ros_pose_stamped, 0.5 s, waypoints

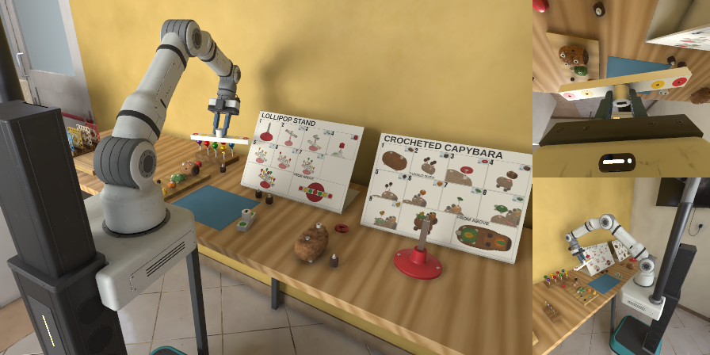R 594 126 209, -48 -8 -88, 17 -99 -1, 29. Base. Camera -457 -675 631, 79 45 -43, 49 -87 -1
pose: {position: {x: 0.5940, y: 0.1263, z: 0.2088}, orientation: {x: 0.965, y: 0.083, z: -0.249, w: 0.017}}
gripper: {position: 0.0290}
base: {forward: 0.0000, left: 0.0000, turn_left: 0.000}

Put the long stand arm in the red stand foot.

pose: {position: {x: 0.5626, y: 0.0122, z: 0.2207}, orientation: {x: 0.951, y: -0.181, z: -0.245, w: -0.047}}
gripper: {position: 0.0004}
base: {forward: -0.0001, left: 0.0000, turn_left: 0.000}
